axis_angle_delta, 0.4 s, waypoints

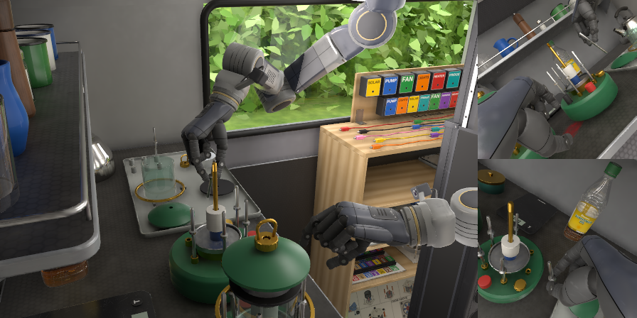R 541 -147 153, 2 30 -96, 100 -2 1, 1, tips 15 35 124, 16 58 126, 7 44 66, -10 42 59, -22 41 54. L 459 88 88, 52 -37 -77, -63 44 -64, 29, tips 15 -16 124, 15 -77 125, 6 -44 74, -10 -40 66, -21 -39 59. Base. Camera 858 524 503, -45 -80 -40, -87 50 0

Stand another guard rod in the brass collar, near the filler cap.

right position: 2.4 3.7 1.9; rotation: 0.69 -0.15 -0.71 25.8; gripper: 0.0; thumb: 0.1 0.6 -0.2; index: 0.1 -0.6 -0.2; middle: 0.0 0.0 0.0; ring: 0.0 0.0 0.0; little: 0.0 0.0 0.0
left position: 0.0 0.0 0.0; gripper: 2.9; thumb: 0.0 0.0 0.0; index: 0.0 0.0 0.0; middle: 0.0 0.0 0.0; ring: 0.0 0.0 0.0; little: 0.0 0.0 0.0
base: 0.0 0.0 0.0
